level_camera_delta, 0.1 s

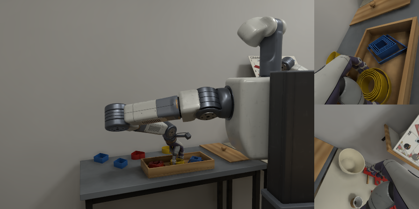R 654 140 1361, 0 100 0, -6 0 100, 96, tips 15 -12 123, 21 106 124, 4 106 125, -13 107 122, -28 104 102. L 97 441 1225, -4 100 2, -45 0 -89, 73, tips 15 -2 124, 24 -90 125, 6 -90 125, -10 -42 56, -22 -41 51. Base. Camera 1281, 0 11 99, 100 3 0

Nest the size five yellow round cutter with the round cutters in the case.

R500500500 L500497500500500500523t500513499i500488500m500486500r500503503l501503503 B500500500
